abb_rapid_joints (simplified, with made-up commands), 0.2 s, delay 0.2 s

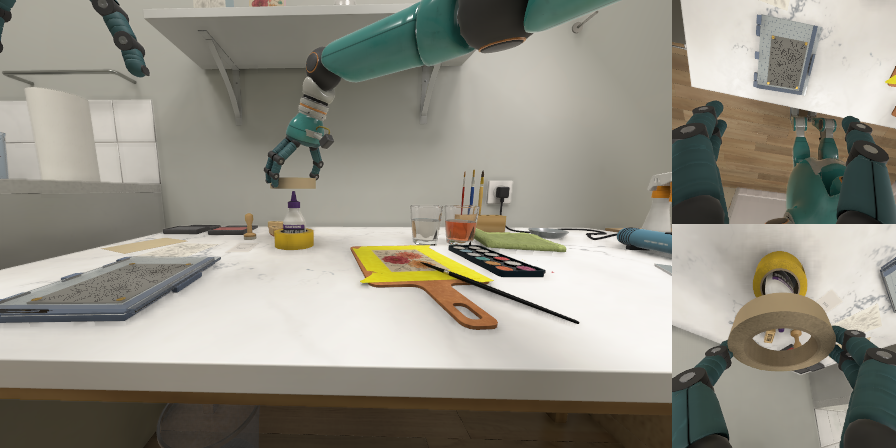R joints 134 34 -86 45 105 -69 -90, 740 12 911, 34 30 -89, -64 77 1, 100, tips 0 -62 145, 12 55 146, -12 56 147. L joints 154 81 -89 101 -60 105 -36, 470 237 1023, 0 0 -100, 0 -100 0, 126, tips 0 75 145, 12 -74 147, -12 -74 147. Torso joints 304. Camera 178 -13 886, 98 -14 -14, -14 -99 0
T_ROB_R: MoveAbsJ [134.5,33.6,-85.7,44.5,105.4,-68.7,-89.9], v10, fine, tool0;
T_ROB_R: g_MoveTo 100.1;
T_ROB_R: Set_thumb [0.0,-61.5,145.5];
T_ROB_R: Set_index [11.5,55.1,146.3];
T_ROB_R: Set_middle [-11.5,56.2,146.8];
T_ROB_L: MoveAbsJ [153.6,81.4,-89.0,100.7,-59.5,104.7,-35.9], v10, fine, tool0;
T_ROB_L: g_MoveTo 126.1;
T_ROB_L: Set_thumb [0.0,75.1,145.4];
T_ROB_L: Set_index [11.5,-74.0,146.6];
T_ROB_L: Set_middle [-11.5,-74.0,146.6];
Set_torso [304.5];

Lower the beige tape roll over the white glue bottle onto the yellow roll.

T_ROB_R: MoveAbsJ [130.2,33.7,-88.7,47.3,105.7,-62.9,-88.9], v200, fine, tool0;
T_ROB_R: g_MoveTo 85.2;
T_ROB_R: Set_thumb [0.0,-49.9,147.2];
T_ROB_R: Set_index [11.5,43.3,146.9];
T_ROB_R: Set_middle [-11.5,48.6,147.3];
T_ROB_L: MoveAbsJ [153.7,81.4,-89.0,100.7,-59.5,104.7,-35.9], v10, fine, tool0;
